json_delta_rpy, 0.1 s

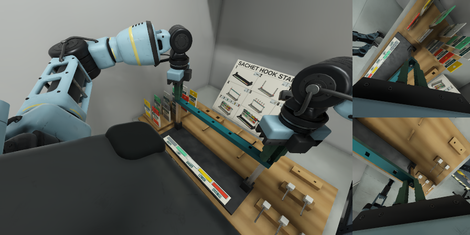R 445 74 1075, 0 0 -100, 76 -65 0, 15. L 445 444 1076, 0 0 -100, 87 49 1, 15. Base. Head 51 41. Camera 129 66 1389, 47 58 -66, 78 -63 0

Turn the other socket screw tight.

{"right": {"position": {"x": -0.1, "y": 0.2, "z": -0.4}, "rotation": {"roll": 0.0, "pitch": 0.0, "yaw": 11.2}}, "left": {"rotation": {"roll": 0.0, "pitch": 0.0, "yaw": 11.1}}}
